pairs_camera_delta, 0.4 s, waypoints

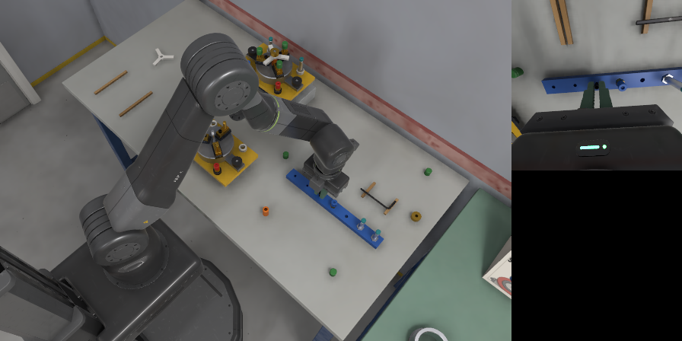R 175 58 1151, 1 49 87, 73 59 -35, 8. Base. Camera 1068, -1 -49 -87

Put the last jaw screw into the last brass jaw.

position x=-37 y=-33 z=-29 rotation rx=-0.1 ry=-6.1 rz=-10.6 grip=-8 | base forward=+0 left=+0 turn_left=-0.1
